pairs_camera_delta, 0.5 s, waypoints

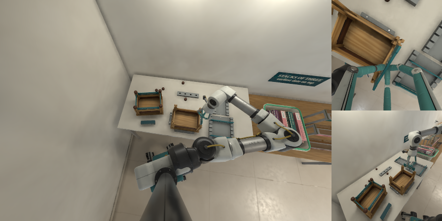R 296 43 1005, -2 38 92, 99 15 -4, 1, tips 0 -9 199, 4 4 199, -4 4 198. Base. Camera 1135, -1 -38 -92

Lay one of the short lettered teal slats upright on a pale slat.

position x=+0 y=+0 z=+5 rotation rx=+0.1 ry=+0.0 rz=+0.2 grip=+14 thumb thumb_x=+0 thumb_y=+17 thumb_z=-7 index index_x=-19 index_y=-12 index_z=-10 middle middle_x=+19 middle_y=-12 middle_z=-9 | base forward=+0 left=+0 turn_left=+0.0
